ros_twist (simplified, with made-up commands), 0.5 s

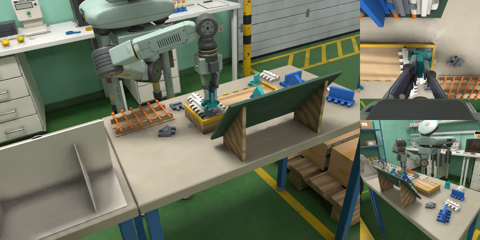R 637 112 980, 0 -1 -100, 1 -100 1, 11. Base. Camera 1514 -328 1462, -81 29 -51, 39 91 -10

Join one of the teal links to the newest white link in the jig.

twist: {linear: {x: -0.005, y: 0.160, z: -0.045}, angular: {x: 0.00, y: 0.00, z: 0.00}}
gripper: {position: 0.000}
cmd_vel: {linear: {x: 0.000, y: 0.000}, angular: {z: 0.000}}
